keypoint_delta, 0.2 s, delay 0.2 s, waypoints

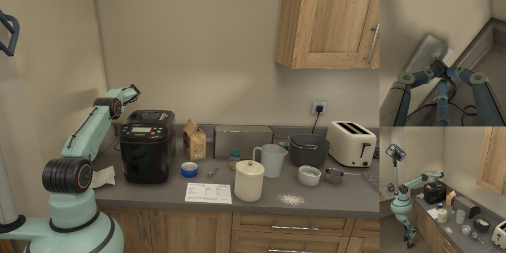R -531 486 1421, -73 66 15, 67 74 5, 18, tips 0 -16 147, 15 8 147, -15 8 147. Base. Camera 699, 0 37 93, 100 1 0

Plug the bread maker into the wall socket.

R495500501512513500489487498t500507497i492496496m507496496 B500500500
